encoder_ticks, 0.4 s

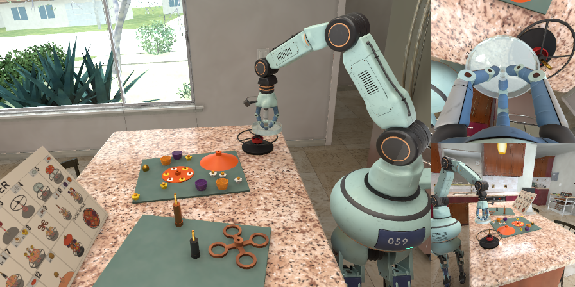R joints 136 31 93 4 60 52, -389 -368 1073, -1 0 -100, -98 19 1, 14, tips 0 -15 145, 13 7 145, -13 7 145. Torso joints 302. Base. Camera 880 -532 1590, -91 -4 -42, -2 100 -6
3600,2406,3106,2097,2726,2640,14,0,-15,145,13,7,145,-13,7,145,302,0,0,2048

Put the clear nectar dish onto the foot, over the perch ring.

3638,2514,2925,2096,2805,2608,0,0,-1,138,-4,-3,135,3,-3,135,302,0,0,2048
